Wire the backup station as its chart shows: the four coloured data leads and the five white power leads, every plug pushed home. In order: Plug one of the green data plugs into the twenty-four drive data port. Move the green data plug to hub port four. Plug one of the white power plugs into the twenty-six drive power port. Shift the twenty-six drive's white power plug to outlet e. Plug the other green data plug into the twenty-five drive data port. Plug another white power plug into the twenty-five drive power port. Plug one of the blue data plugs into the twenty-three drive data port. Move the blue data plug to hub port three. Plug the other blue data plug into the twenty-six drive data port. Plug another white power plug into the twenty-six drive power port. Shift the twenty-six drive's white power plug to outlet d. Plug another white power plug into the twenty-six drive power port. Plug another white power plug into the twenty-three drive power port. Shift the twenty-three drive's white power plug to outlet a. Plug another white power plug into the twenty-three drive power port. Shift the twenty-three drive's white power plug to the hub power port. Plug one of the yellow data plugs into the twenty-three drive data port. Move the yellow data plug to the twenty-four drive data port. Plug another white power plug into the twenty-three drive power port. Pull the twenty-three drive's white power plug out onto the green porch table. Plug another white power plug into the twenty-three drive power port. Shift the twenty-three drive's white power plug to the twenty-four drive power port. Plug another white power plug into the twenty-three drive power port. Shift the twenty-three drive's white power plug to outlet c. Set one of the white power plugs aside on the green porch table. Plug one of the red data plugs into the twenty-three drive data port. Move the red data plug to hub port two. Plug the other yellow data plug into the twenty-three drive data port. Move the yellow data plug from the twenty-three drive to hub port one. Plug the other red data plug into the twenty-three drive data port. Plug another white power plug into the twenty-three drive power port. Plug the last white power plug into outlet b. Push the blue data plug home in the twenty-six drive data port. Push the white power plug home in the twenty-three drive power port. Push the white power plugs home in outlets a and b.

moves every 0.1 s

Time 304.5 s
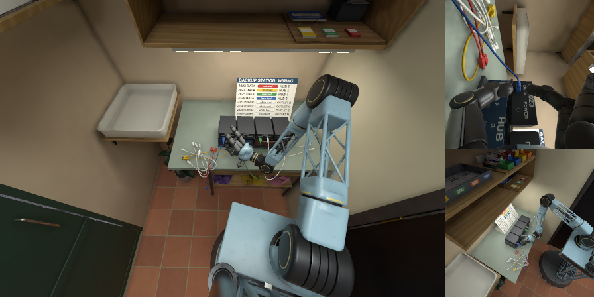C557 R505696389415498552503400501023t500476658i530625657m500522660r470625657e591586361

R511500475
R508500481
R504500490
hold
hold
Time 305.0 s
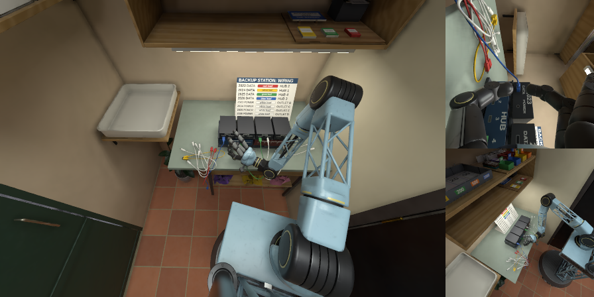C557 R508696383415498552503400500023t500476658i530625657m500522660r470625657e594587360

hold
Rt500494507m500506506
Rt500475518m500526517
Rt500453521m500551520
Rt500440511m500559511
Rt500456503
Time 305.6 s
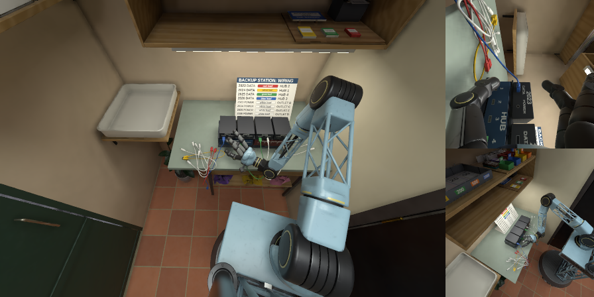C557 R508696383415498552503400500109t500436680i530625657m500568681r470625657e594587360

Rt500474498m500522497
Rt500487497m500508498
Rt500494498
Rt500500498m500500498
Rt500497497m500493501
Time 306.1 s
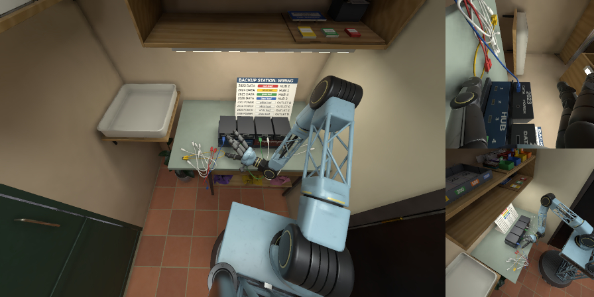C557 R508696383415498552503400500152t500409677i530625657m500590678r470625657e594587360

Rt500518506m500480506
Rt500529508m500480505
Rt500529508m500480504
Rt500521505m500480503
Rt500514502m500480502
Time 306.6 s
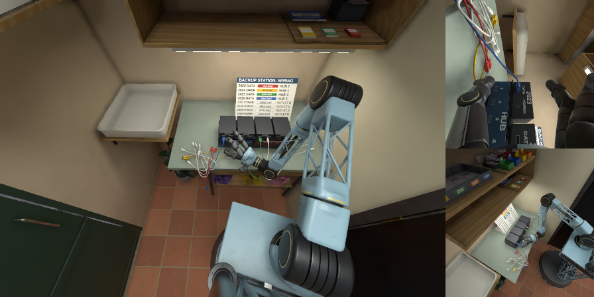C557 R508696383415498552503400500105t500436684i530625657m500564683r470625657e594587360

Rt500511501m500480501
Rt500508500m500482500
Rt500508499m500486499
Rt500509498m500489498
Rt500511498m500492498
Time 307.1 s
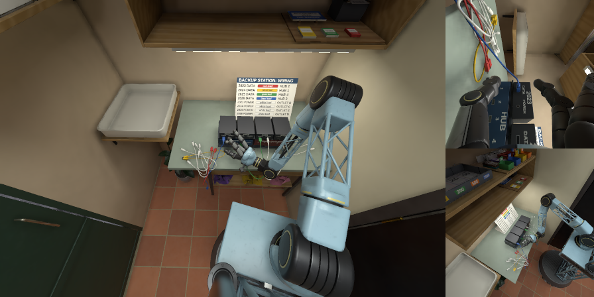C557 R508696383415498552503400500067t500448684i530625657m500539684r470625657e594587360

Rt500511497m500494498
R500500500500500499500t500529492m500481495
R499499500501501495500t500522493m500486495
R498497501501503490500t500513495m500493497
R497495502501504485500m500502499
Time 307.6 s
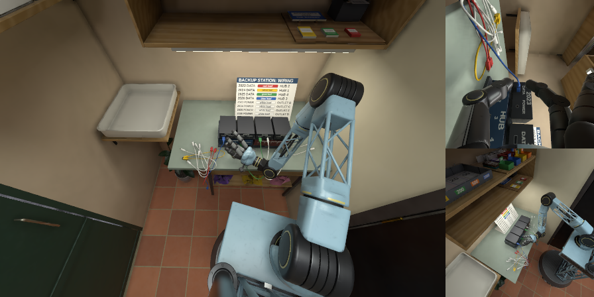C557 R507696383416503554496400500023t500475677i530625657m500521678r470625657e592583360

R496493503501505480500t500498499
R494493504501506476500
R493493503501506473500e451441480
R493493503501506472500
R493492503501506471500
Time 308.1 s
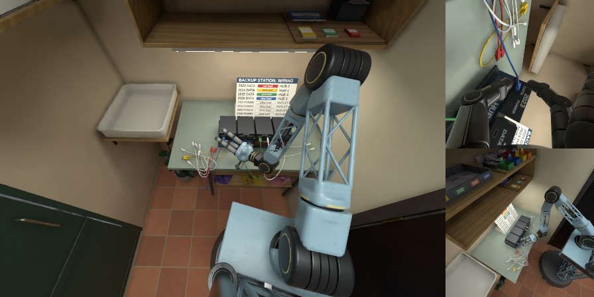C557 R505694385429534561457410499029t500473676i530625657m500525678r470625657e572557351

R494492504500505471500
R494492504500504471500e447450462
R494491505500504471500e457457461
R494491504500503472500e464464463
R494492504500502473500e465471466
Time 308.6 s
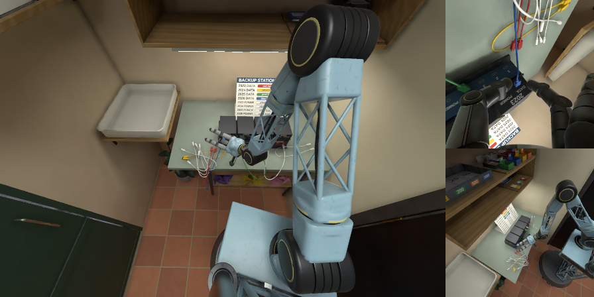C557 R503690387456561566419441502029t500473676i530625657m500525678r470625657e549534334

R494493505501502474500e463478470
R493494506501501475500e461484474
R494496506501501476500e461489478
R494498506501501477500e461494482
R495501505501501478500e464500488
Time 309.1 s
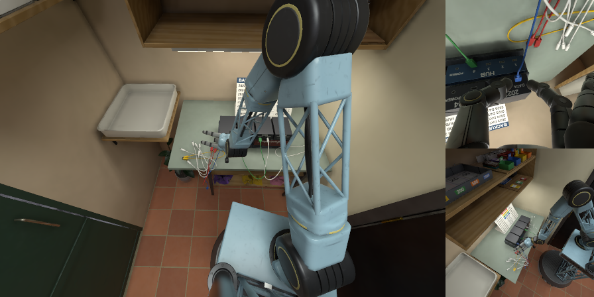C557 R501688390486572568402479502029t500473676i530625657m500525678r470625657e532527322

R496504505501500481500e469505495
R498510506500500487500e477510504
R499515507500501493500e484514510
R500515507e490514512
R500512504
